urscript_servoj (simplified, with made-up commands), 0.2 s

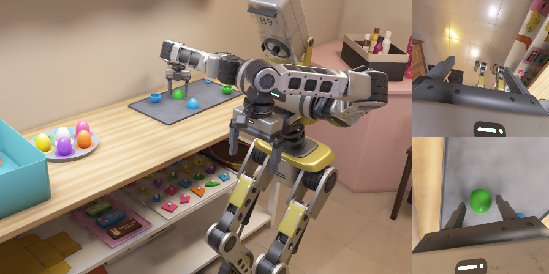R joints 95 84 104 61 80 74 2, -150 -699 30, 0 1 -100, -57 82 0, 68. L joints 131 34 -117 72 -58 99 -148, 499 235 328, 0 0 -100, 0 -100 0, 110. Torso joints 328. Base. Camera 1287 795 882, -66 -59 -46, -69 72 5
right: servoj([1.6569, 1.4718, 1.8232, 1.0603, 1.3888, 1.2901, 0.0321])
right: rq_move(97)
left: servoj([2.2830, 0.5895, -2.0441, 1.2531, -1.0127, 1.7205, -2.5764])
left: rq_move(0)
set_torso([0.328])
set_base([0.000, 0.000, 0.0000])

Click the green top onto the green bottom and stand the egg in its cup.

right: servoj([1.6688, 1.4789, 1.8430, 1.0540, 1.3689, 1.2618, 0.0365])
set_base([0.000, 0.000, -0.0001])
